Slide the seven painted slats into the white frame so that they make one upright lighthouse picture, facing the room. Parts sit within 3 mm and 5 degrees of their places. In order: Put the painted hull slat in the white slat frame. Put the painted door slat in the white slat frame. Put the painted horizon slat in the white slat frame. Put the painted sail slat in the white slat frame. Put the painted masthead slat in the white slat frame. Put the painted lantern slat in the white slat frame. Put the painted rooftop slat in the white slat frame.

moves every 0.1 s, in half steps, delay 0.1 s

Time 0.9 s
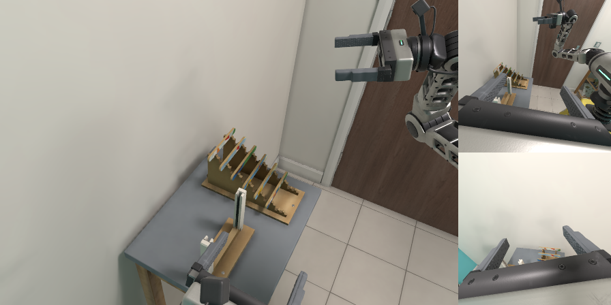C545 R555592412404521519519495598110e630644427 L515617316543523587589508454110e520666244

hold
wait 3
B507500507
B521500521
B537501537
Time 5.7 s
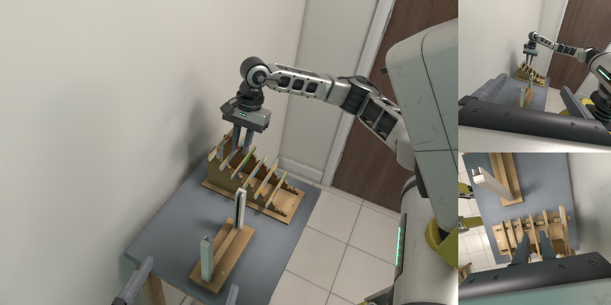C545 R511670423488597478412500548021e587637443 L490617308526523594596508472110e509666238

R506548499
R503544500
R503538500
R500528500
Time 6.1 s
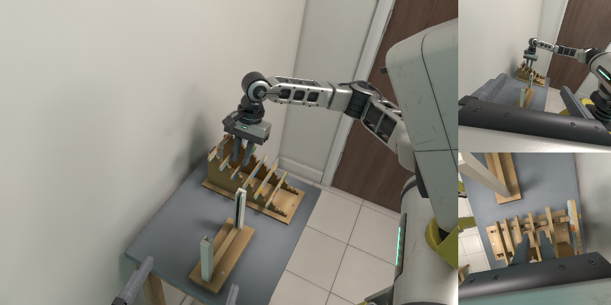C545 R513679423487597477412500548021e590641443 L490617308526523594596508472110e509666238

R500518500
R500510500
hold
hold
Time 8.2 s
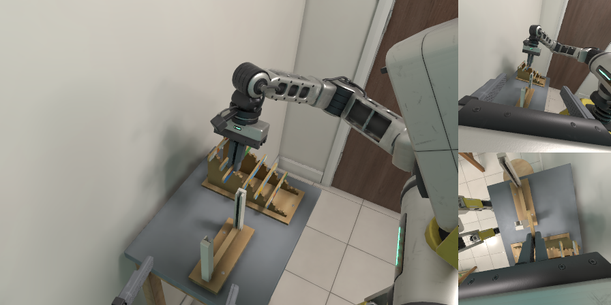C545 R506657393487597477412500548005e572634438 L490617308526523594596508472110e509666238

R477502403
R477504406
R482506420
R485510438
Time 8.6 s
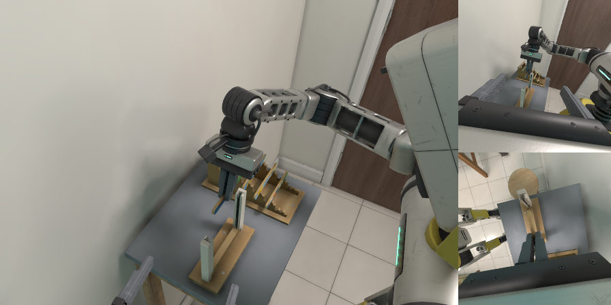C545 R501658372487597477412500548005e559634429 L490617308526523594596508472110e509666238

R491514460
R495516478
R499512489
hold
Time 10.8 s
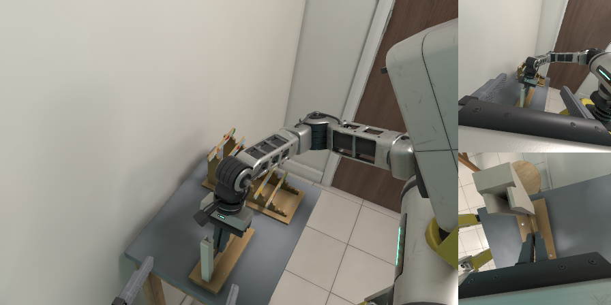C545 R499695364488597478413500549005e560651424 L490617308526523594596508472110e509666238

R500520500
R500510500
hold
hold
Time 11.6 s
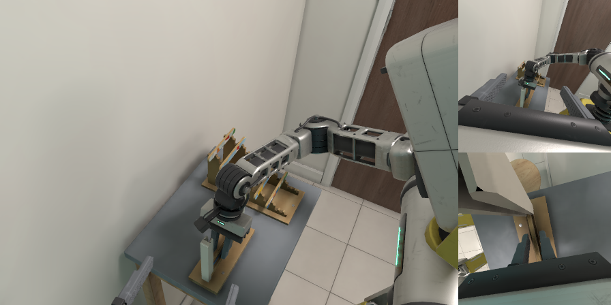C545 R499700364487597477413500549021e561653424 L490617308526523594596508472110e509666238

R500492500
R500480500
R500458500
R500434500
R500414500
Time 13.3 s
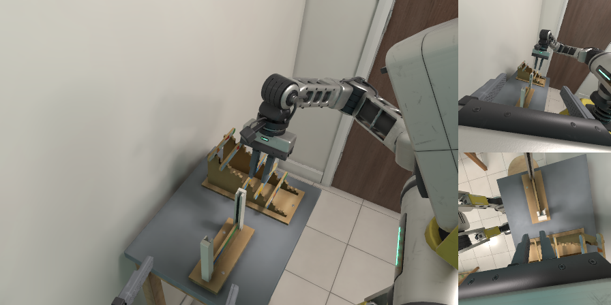C545 R523661393487596477413499549021e586636443 L490617308526523594596508472110e509666238

R547554557
R537566544
R527574531
R517578521
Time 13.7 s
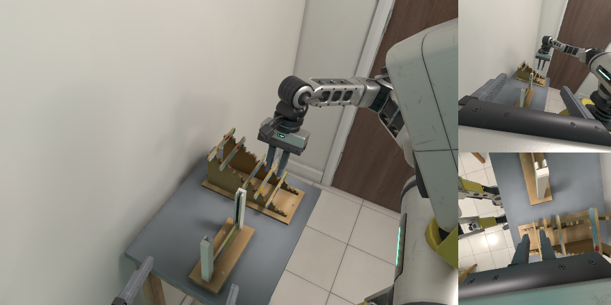C545 R534672406487596477413500549021e606636445 L490617308526523594596508472110e509666238

R509580512
R503568505500500500500
R502546501
R500526500
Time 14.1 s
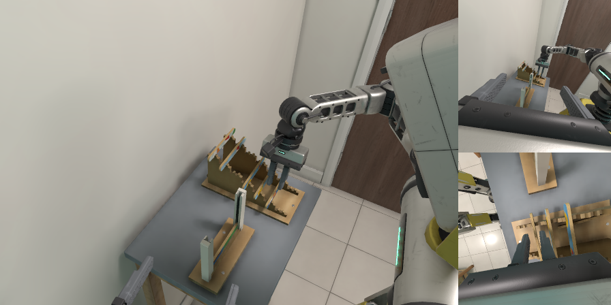C545 R536688409487596477413500548021e611639445 L490617308526523594596508472110e509666238

R500510500
R500502500
hold
hold
R500504500
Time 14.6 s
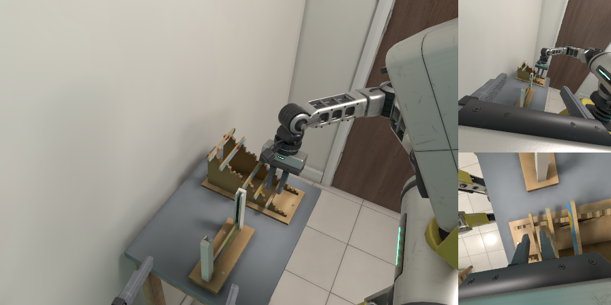C545 R536692409487596477413500549021e612640445 L490617308526523594596508472110e509666238

R500512500
R500520500
R500526500
R500522500
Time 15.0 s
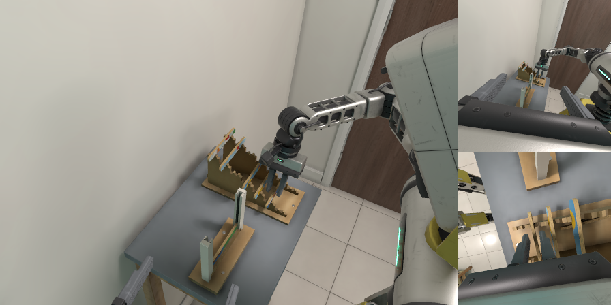C545 R536695409487597477413500548021e612640444 L490617308526523594596508472110e509666238

R501516498
hold
hold
hold
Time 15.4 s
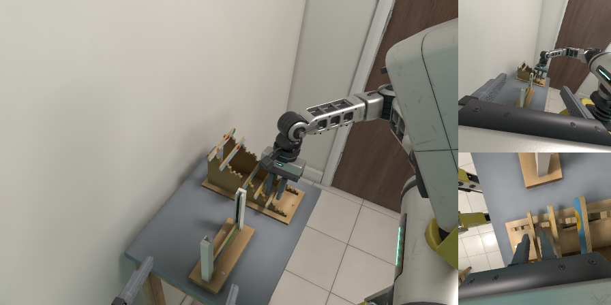C545 R536699409487596477413500549021e612641444 L490617308526523594596508472110e509666238

R499500502501500498479
hold
R500500500
hold
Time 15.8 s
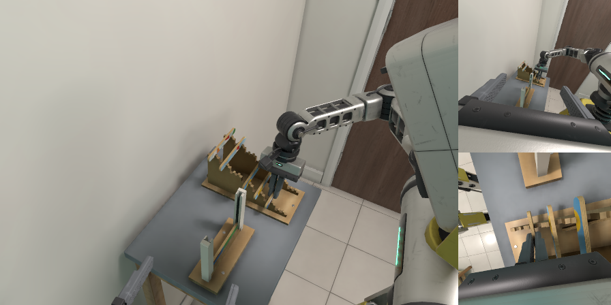C545 R536699409488597478413500548005e611642444 L490617308526523594596508472110e509666238

R500492500
R500480500
R500460500
R498436499
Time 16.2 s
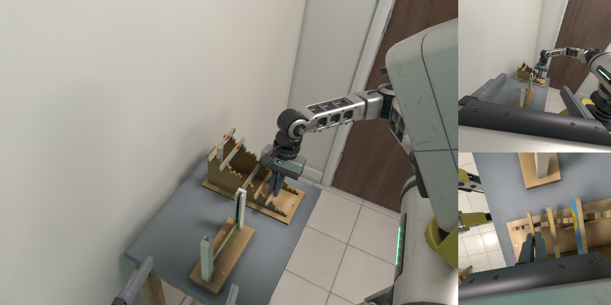C545 R536695409488597478413500549005e611641444 L490617308526523594596508472110e509666238

R495416493
R491406488e478478505
R485404480
R477408471
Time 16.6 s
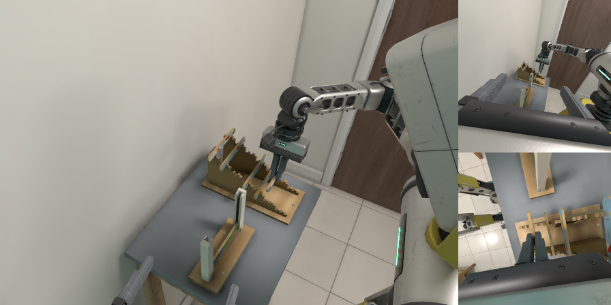C545 R535677407487597478413500549005e609637445 L490617308526523594596508472110e509666238

R465418460
R455432447
R447452435
R440474427
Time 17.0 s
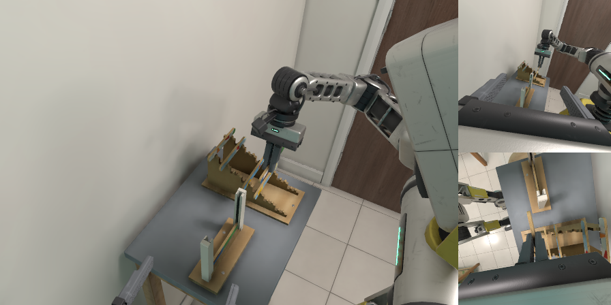C545 R527660397488597478413500548005e593635444 L490617308526523594596508472110e509666238

R435490424
R434496422499500502500
R435500424
R437502422
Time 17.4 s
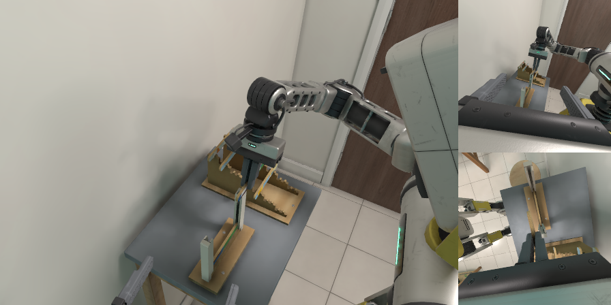C545 R513657381488597477412501548005e571635437 L490617308526523594596508472110e509666238

R443506430
R453510443
R467512461
R479516476
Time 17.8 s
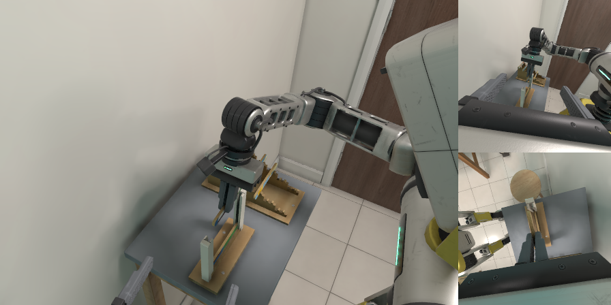C545 R501659366488597477412501548005e556635426 L490617308526523594596508472110e509666238

R490514487
hold
R500502500
hold
hold
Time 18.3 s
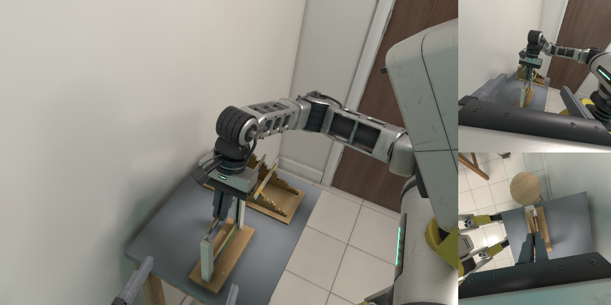C545 R499661364488597477413500548005e553636423 L490617308526523594596508472110e509666238

R500508500
R500518500
R499526502
R499532502
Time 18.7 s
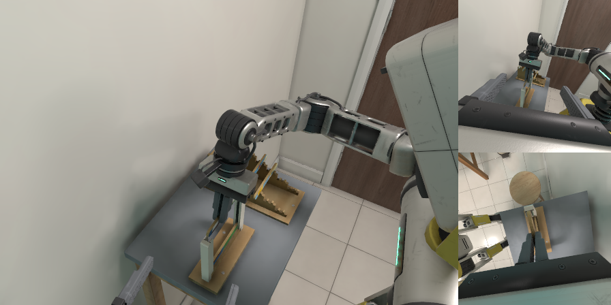C545 R499663364488597477413500548005e554637424 L490617308526523594596508472110e509666238

R500536500
R499544502
R500556500
R499570502
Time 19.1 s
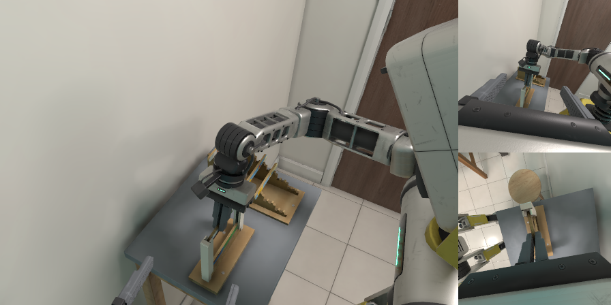C545 R499673364488597477412500548005e555641424 L490617308526523594596508472110e509666238

R499576502
R499572502
R499560502
R498548499
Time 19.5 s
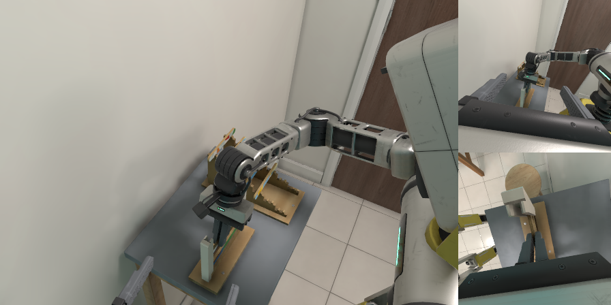C545 R499689364488597477413500548005e558648424 L490617308526523594596508472110e509666238

R498534499
R499522502
hold
R499504502
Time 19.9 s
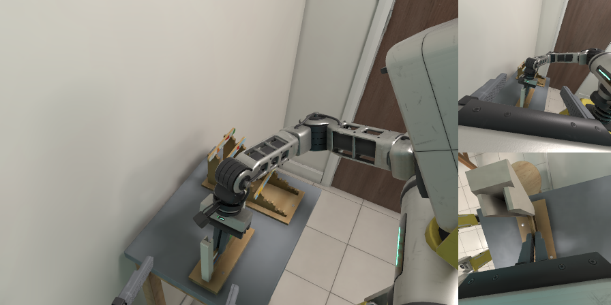C545 R499695364488597477412500548005e559651424 L490617308526523594596508472110e509666238

hold
hold
R500500500500500500516
hold
hold
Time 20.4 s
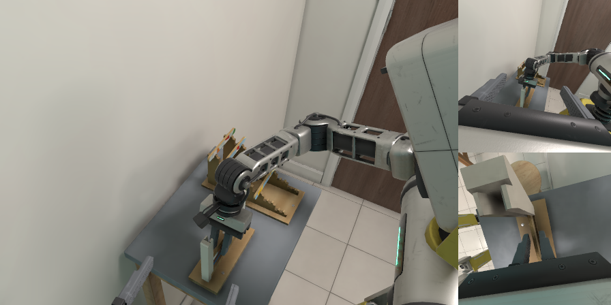C545 R499695364488597477412500548019e559652424 L490617308526523594596508472110e509666238

R500500500
R500492500
R500478500
R498454499
R498426499
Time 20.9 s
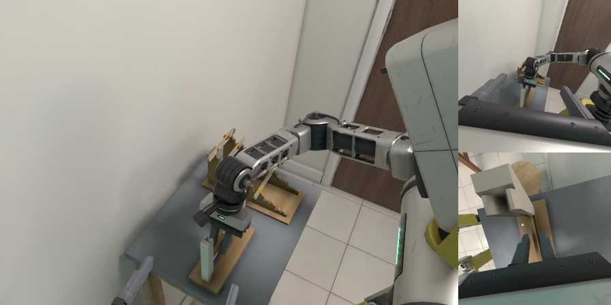C545 R499693364488597477412500548021e559651424 L490617308526523594596508472110e509666238

R500406500
R501398506
R500404526
R498418554
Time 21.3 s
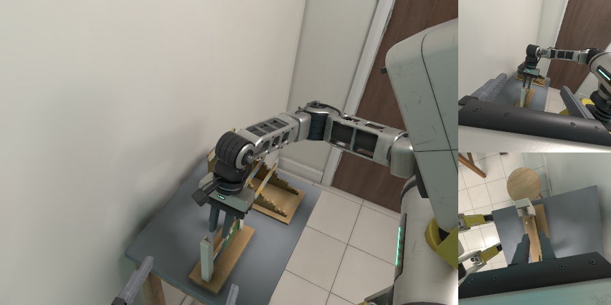C545 R499677364487597477412500548021e556642424 L490617308526523594596508472110e509666238

R498442580
R499468598
R498486606
R497494607
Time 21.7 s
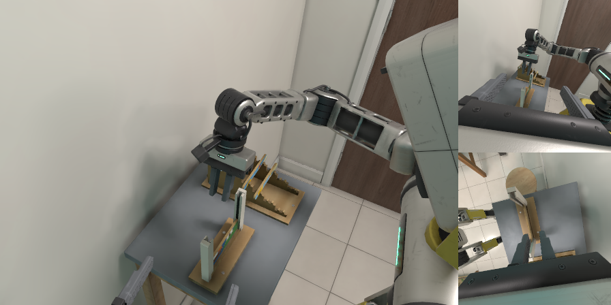C545 R498661381488597477412500548021e561635430 L490617308526523594596508472110e509666238

R497498607499500502500
R496502609
R497506610
R497508607
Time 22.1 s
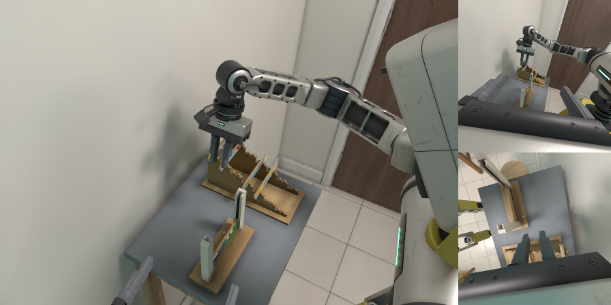C545 R498660404487596476412500548021e569634436 L490617308526523594596508472110e509666238

R498518600
R498530587
R498536564
R498536534
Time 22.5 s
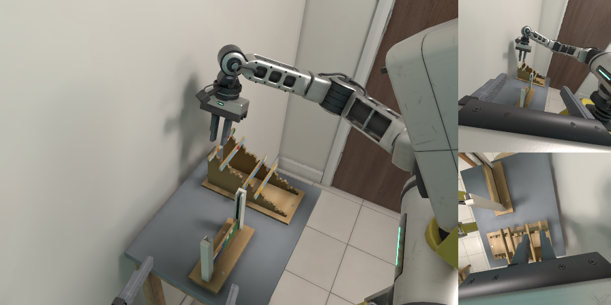C545 R497664426487596476412500548021e573633438 L490617308526523594596508472110e509666238

R500526513
hold
R500502500
hold
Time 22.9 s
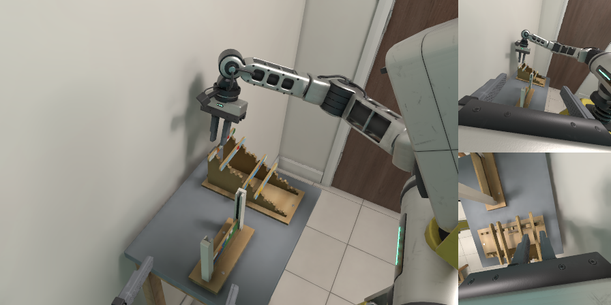C545 R497669431487596476412500548021e573635438 L490617308526523594596508472110e509666238

hold
R500506500
R498512499499500502500
R498522499
R500528500
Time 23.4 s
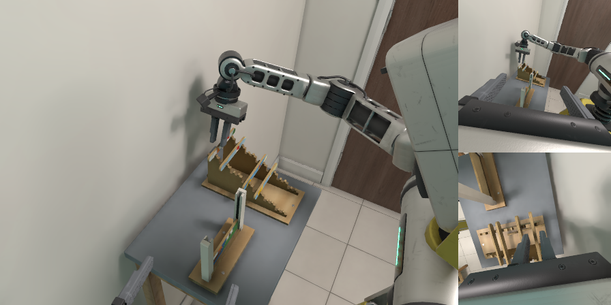C545 R497671431487596476412500548021e574636438 L490617308526523594596508472110e509666238

R500524500
R500516500
R498508499
R500502500500500500479
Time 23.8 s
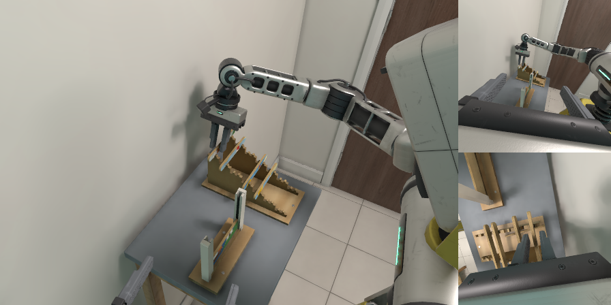C545 R497675431486596476412500548021e574638438 L490617308526523594596508472110e509666238

hold
hold
hold
hold
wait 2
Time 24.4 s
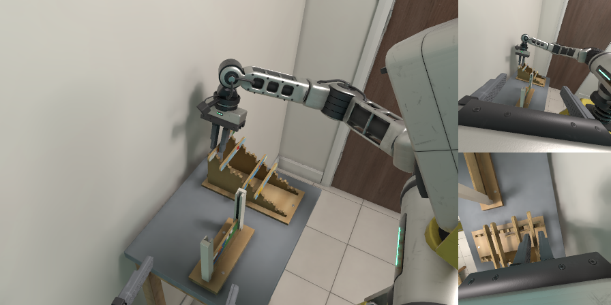C545 R497676431486596476412500548005e575638438 L490617308526523594596508472110e509666238

hold
R500498500
R500488500
R501472498
R512458491500498500500
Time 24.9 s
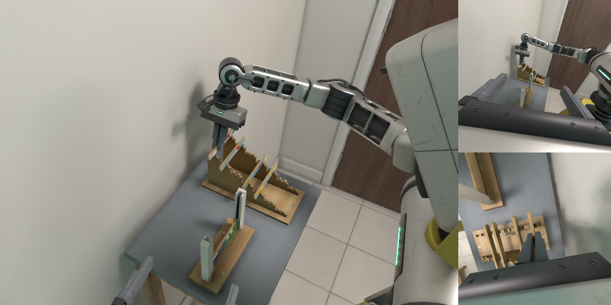C545 R497674431486596476413500548005e574637438 L490617308526523594596508472110e509666238

R527454485500490500500
R543468478500470500500
R555486472500450500500
R567502466498440499500
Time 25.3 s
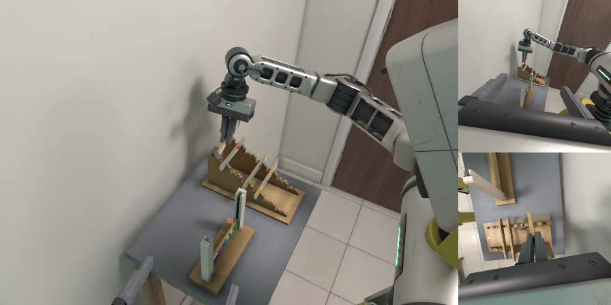C545 R504666427490596475406499534005e577635440 L490617308526523594596508472110e509666238

R574508461498438499500
R578510459498438499500
R581510459500436500500
R579510461501438498500e544490512
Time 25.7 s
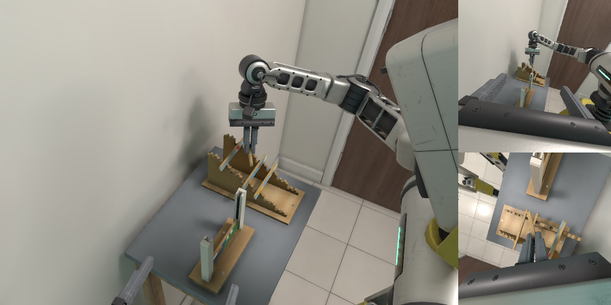C545 R518667420501596473400499494005e586636443 L490617308526523594596508472110e509666238

R578512462500438497500e538486510
R575512463498438499500e535492507
R574516464498438499500
R568520469498438499500
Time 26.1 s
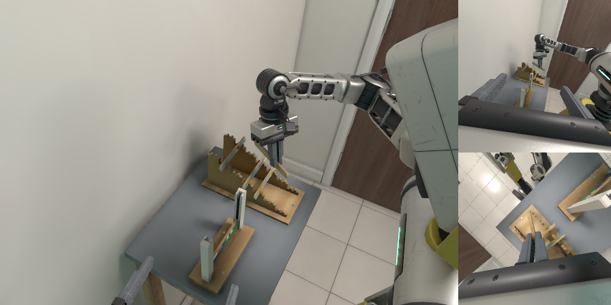C545 R537670411514596477417499444005e595634445 L490617308526523594596508472110e509666238

R559524473501438498500
R553532475501444498500
R546540477500454500500
R539552480498474499500
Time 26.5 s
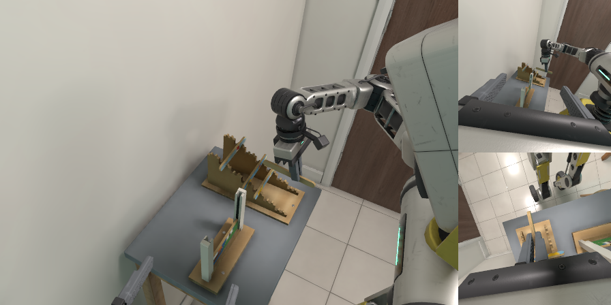C545 R550676405523596486449500414005e600636445 L490617308526523594596508472110e509666238

R532564485
R520572490500500500500
R509572495
R502556497
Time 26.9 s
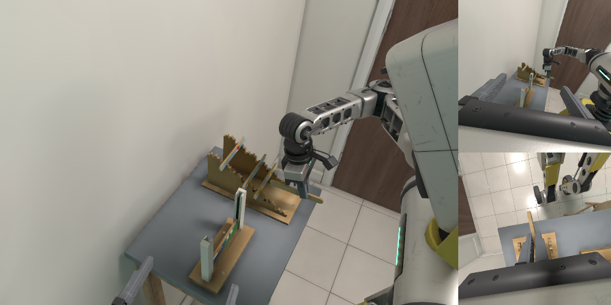C545 R556691402525596488456500410005e604639445 L490617308526523594596508472110e509666238

R500536500
R500518500
R500506500
hold
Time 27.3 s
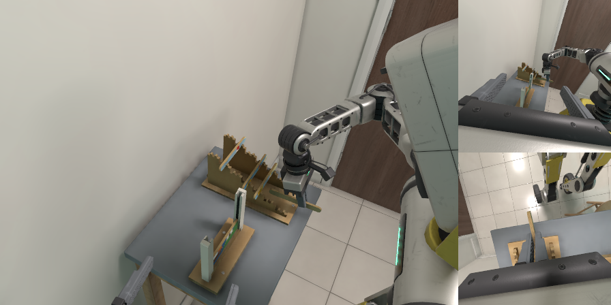C545 R556698402524596488456500410005e605642444 L490617308526523594596508472110e509666238

hold
R497506500
R494516501
R492528501498500499500
R488534503498498499500
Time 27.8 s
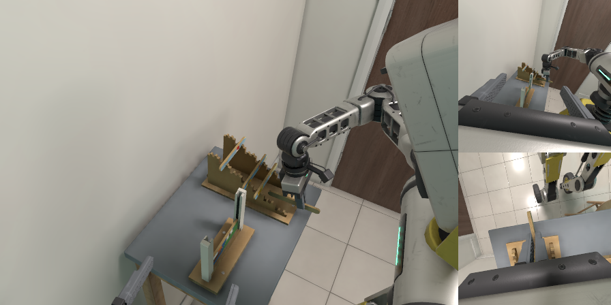C545 R555700402524596488456500410005e605643444 L490617308526523594596508472110e509666238

R478526508
R470512515
R465502518
R464500520
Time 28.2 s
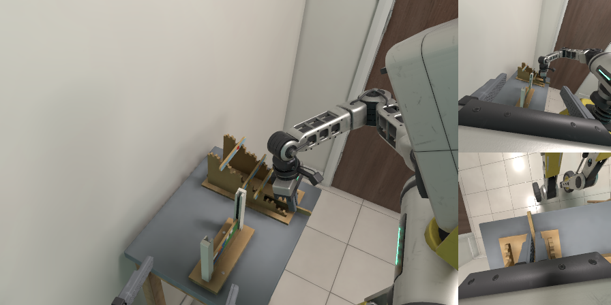C545 R550705404525596487456499410005e601645443 L490617308526523594596508472110e509666238

R469500517
R474500513
R474500513
R474500513
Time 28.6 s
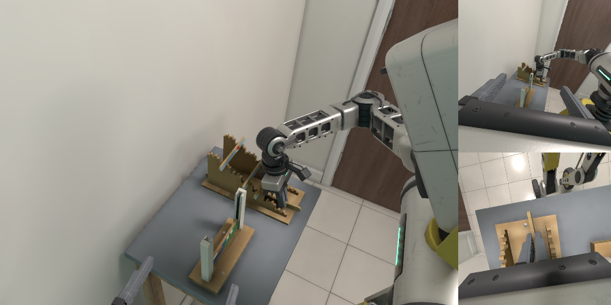C545 R544705407525596487456499410005e596647443 L490617308526523594596508472110e509666238

R477500510
R483498509
R491498505e490494500
hold
